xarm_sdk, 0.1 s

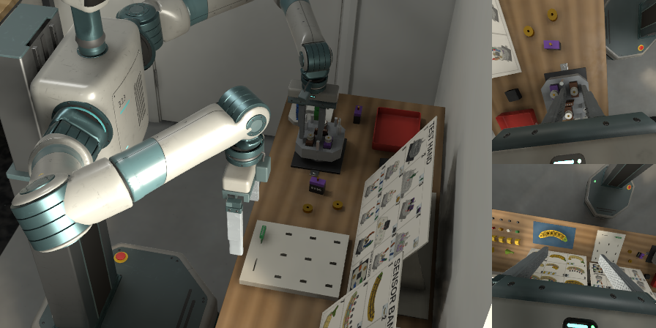R 483 -360 414, 0 0 -100, 0 100 0, 128. L 522 277 93, 0 0 -100, -100 1 0, 38. Base. Camera 702 -1270 1435, -17 71 -68, 98 22 -1
right.set_servo_cartesian([483.4, -360.0, 414.4, 179.9, -0.1, -180.0])
right.set_gripper_position(850)
left.set_servo_cartesian([522.1, 277.5, 92.5, -179.8, 0.0, -90.6])
left.set_gripper_position(254)
base.move(0.0, 0.0, 0.0)

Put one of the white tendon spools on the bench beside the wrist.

right.set_servo_cartesian([483.6, -359.9, 414.2, 180.0, 0.0, -179.9])
left.set_servo_cartesian([522.3, 277.9, 92.7, -179.8, -0.1, -90.6])
left.set_gripper_position(2)
